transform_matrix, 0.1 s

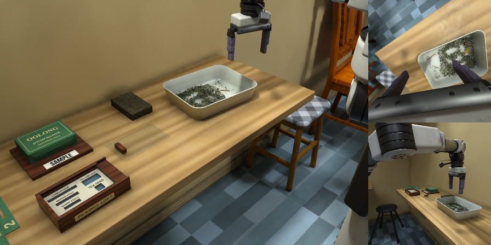R 738 -74 955, -1 0 -100, 0 100 0, 110. Base. Camera -69 535 1375, 74 -36 -57, -44 -90 -1
matrix: -1.000 0.000 -0.007 0.738 0.000 1.000 -0.001 -0.074 0.007 -0.001 -1.000 0.955; gripper: 0.110
base: 0.000 0.000 0.000

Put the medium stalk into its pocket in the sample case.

matrix: -1.000 0.000 0.000 0.771 0.000 1.000 0.000 -0.043 0.000 0.000 -1.000 0.939
